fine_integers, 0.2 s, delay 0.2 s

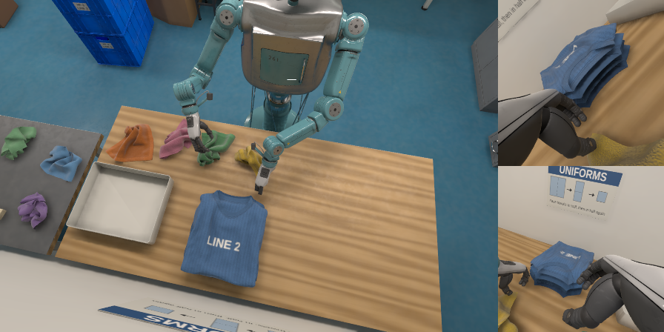R 531 -244 1002, 11 48 -87, 99 -6 9, 50, tips 15 14 124, 21 79 125, 4 79 125. L 606 -8 818, 0 0 -100, -99 11 0, 33, tips 15 -23 125, 21 -71 126, 4 -72 125. Base. Camera 980 18 1982, -36 -8 -93, -19 98 -1
53055,-24364,100166,-20151,-19434,-6112,4974,1529,1448,12439,2096,7935,12531,424,7908,12508,60617,-845,81773,-20915,23435,-63,3339,1470,-2302,12460,2087,-7130,12551,419,-7151,12497,0,0,0

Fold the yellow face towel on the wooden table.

53050,-24359,100168,-20152,-19436,-6113,5006,1545,1370,12447,2092,7958,12533,423,7877,12524,60615,-809,81257,-20915,23435,-63,3360,1475,-2266,12466,2084,-7152,12555,422,-7168,12501,1,-1,0
